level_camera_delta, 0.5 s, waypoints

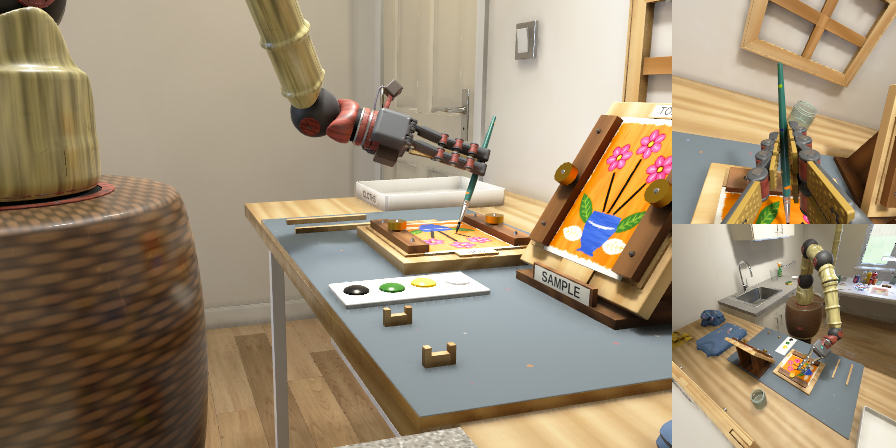R 229 125 1063, 95 31 -3, 11 -42 -90, 9. Base. Camera 270, 0 21 98, 100 1 0

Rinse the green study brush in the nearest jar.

R486502520502501500492 B500500500
